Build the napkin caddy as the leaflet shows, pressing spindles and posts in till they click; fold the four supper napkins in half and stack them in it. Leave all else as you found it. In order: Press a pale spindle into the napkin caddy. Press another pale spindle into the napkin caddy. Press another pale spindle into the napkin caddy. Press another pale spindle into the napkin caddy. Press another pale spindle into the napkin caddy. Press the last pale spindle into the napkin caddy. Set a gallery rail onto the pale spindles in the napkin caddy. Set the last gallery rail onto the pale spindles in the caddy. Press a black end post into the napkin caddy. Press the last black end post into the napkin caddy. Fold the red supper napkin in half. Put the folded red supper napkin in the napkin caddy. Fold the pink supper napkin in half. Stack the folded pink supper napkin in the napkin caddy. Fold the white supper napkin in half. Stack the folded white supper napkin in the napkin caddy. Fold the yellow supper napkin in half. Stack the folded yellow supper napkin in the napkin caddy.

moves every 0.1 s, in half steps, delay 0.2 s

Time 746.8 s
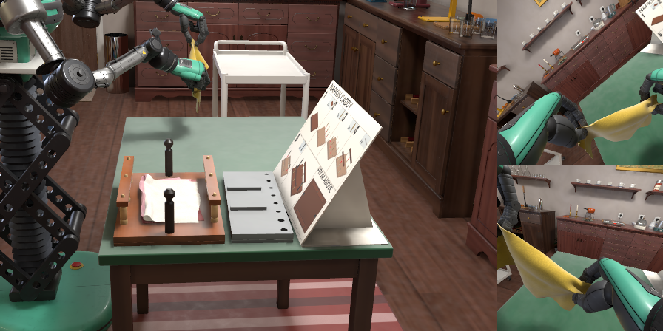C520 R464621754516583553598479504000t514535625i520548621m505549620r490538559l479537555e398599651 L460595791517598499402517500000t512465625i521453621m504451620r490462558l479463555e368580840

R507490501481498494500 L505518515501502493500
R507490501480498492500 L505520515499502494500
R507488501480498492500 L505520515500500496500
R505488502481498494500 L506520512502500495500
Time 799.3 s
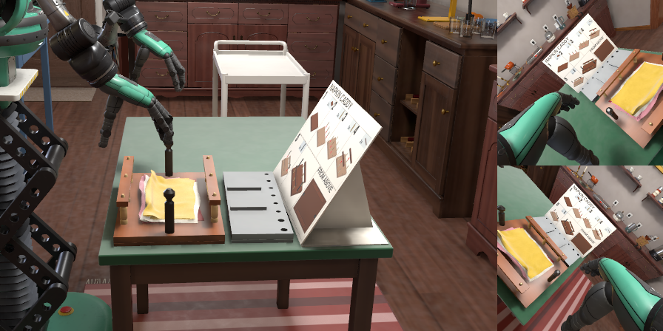C520 R448600554500600500592500538096t515488623i521606624m504607625r488607622l472604602e385486555 L443600671496600500402497517096t515512623i521394624m504394625r488393622l472397603e394592745

R506498454e464494496 L500498549
R506500459e469492500 L500500545
R507500465498500501500e471492501 L501502538501498502500
R505500475e470490502 L502502526
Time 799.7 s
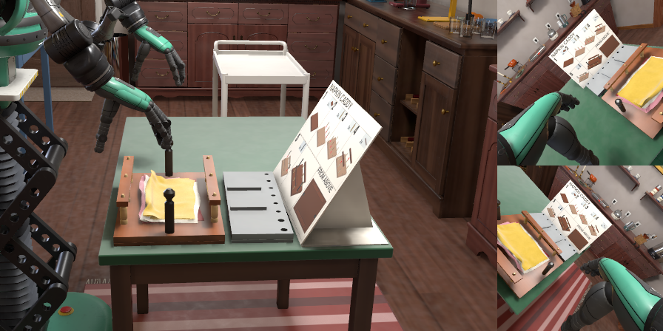C520 R448599543500600500592500538096t515488623i521606624m504607625r488607622l472604602e384489552 L442599683497600499401497516096t515512623i521394624m504394625r488393622l472397603e386589756

R504502482e468488503 L504502516
Re468488503
R504502496 L504502503
hold
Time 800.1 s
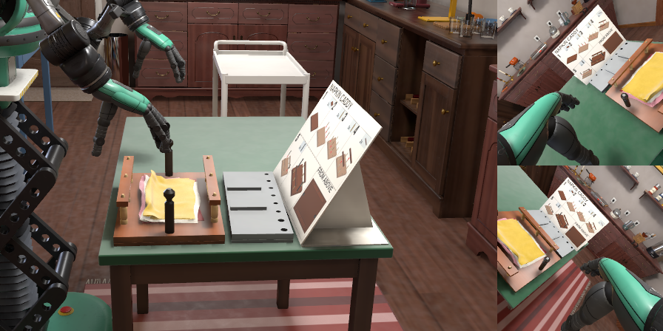C520 R448599539500600500592500538096t515488623i521606624m504607625r488607622l472604602e385489552 L442599688496600500401496515096t515512623i521394624m504394625r488393622l472397603e384588758

hold
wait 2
R506502499
R508500498
hold
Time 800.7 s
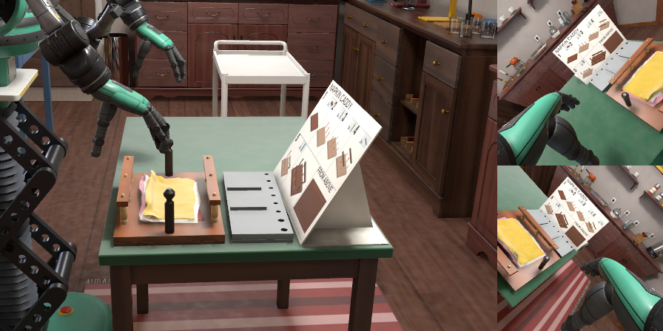C520 R448599538500600500592500538096t515488623i521606624m504607625r488607622l472604602e385489552 L442599688496600500401496515096t515512623i521394624m504394625r488393622l472397603e384588759

hold
R504502498
hold
hold
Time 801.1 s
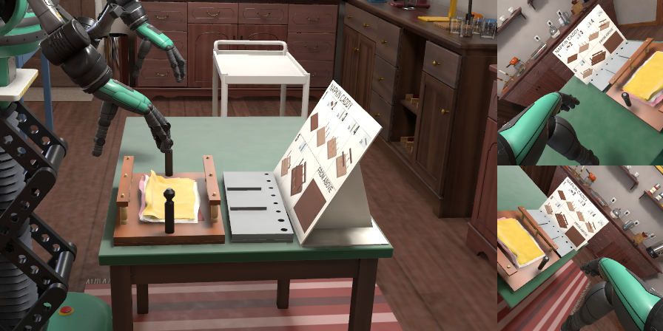C520 R449599538500600500592500538096t515488623i521606624m504607625r488607622l472604602e385489552 L442599688496600500401496515096t515512623i521394624m504394625r488393622l472397603e384588759

hold
hold
hold
hold
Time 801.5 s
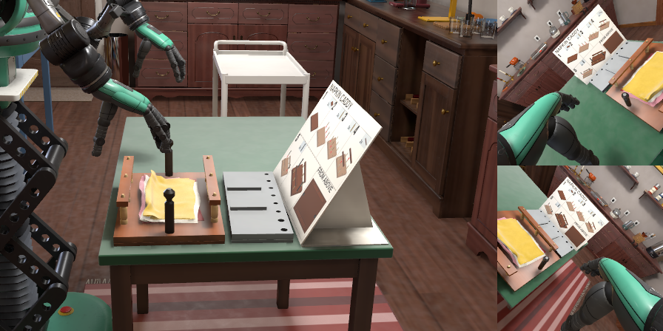C520 R449599538500600500592500538096t515488623i521606624m504607625r488607622l472604602e385489552 L442599688496600500401496515096t515512623i521394624m504394625r488393622l472397603e384588759

hold
hold
hold
hold
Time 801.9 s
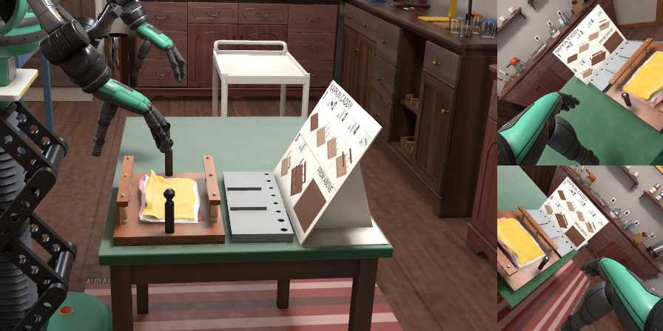C520 R449599538500600500592500538096t515488623i521606624m504607625r488607622l472604602e385489552 L442599688496600500401496515096t515512623i521394624m504394625r488393622l472397603e384588759

done
